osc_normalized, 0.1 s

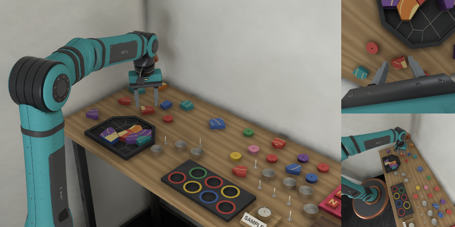R 647 200 53, 0 -1 -100, -75 66 0, 54. Camera -423 -929 992, 61 58 -54, 67 -74 -3

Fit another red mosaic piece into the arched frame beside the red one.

[0.002, 0.006, -0.001, 0.000, 0.000, 0.000, 0.02]
